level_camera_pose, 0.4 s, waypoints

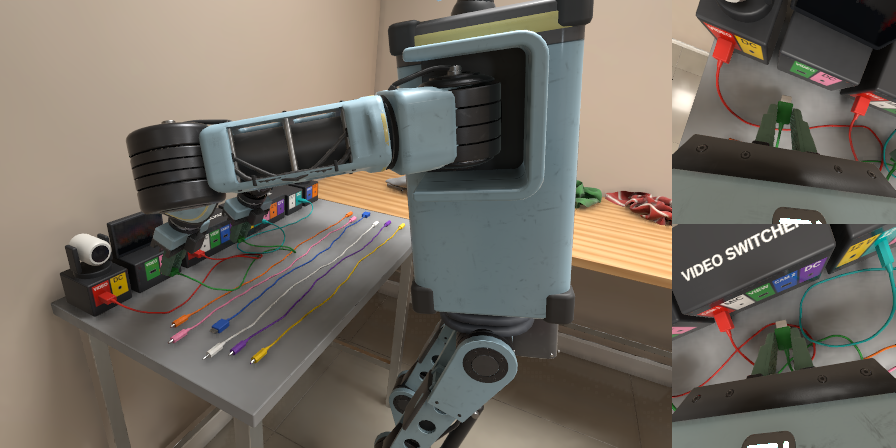R -234 447 951, -33 91 26, 62 0 78, 20. L -339 440 768, -39 90 16, 37 -1 93, 20. Base. Camera 1320, 1 39 92, 100 -4 0
R441612488467591526562500578020 L415610442461590516537499593020 B500500500

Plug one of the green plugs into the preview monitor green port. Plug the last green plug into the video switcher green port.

R434617490463590522551500586000 L410616447464591522549499587000
